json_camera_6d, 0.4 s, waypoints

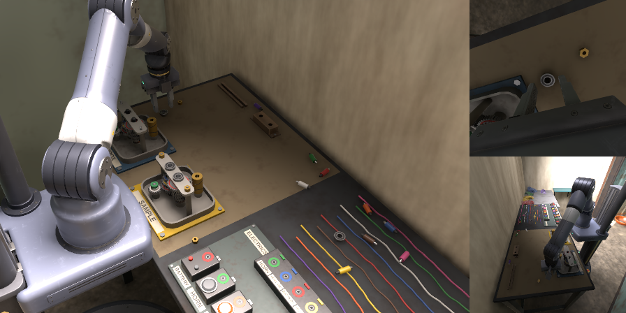R -231 -164 1532, -1 74 67, 85 -35 40, 41. Base. Camera 939, 1 -75 -67
{"arm": {"position": [-0.231, -0.164, 1.532], "rotation": [-0.531, -0.572, 0.626, 0.848, -0.347, 0.402], "gripper": 0.041}, "base": [0.000, 0.000, 0.000]}

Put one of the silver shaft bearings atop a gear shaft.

{"arm": {"position": [-0.231, -0.150, 1.546], "rotation": [-0.530, -0.573, 0.625, 0.848, -0.347, 0.401], "gripper": 0.041}, "base": [0.000, 0.000, 0.000]}
